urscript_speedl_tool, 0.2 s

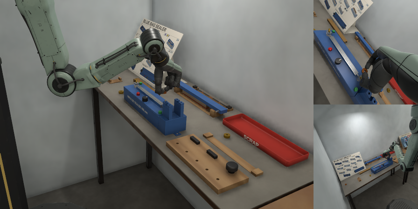R 42 540 1226, -2 100 -3, 60 3 80, 6, tips 23 38 129, 24 71 131, 8 54 76, -13 52 67. Base. Camera 671, 1 43 90, 100 -2 0

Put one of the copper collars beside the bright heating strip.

speedl(in_tool([-0.039, -0.017, 0.068, -0.01, 0.01, 0.02]), a=5)
rq_move(255)
set_thumb([0.000, 0.000, 0.000])
set_index([0.000, 0.000, 0.000])
set_middle([0.000, 0.000, 0.000])
set_ring([0.000, 0.000, 0.000])
set_base([0.000, 0.000, 0.00])
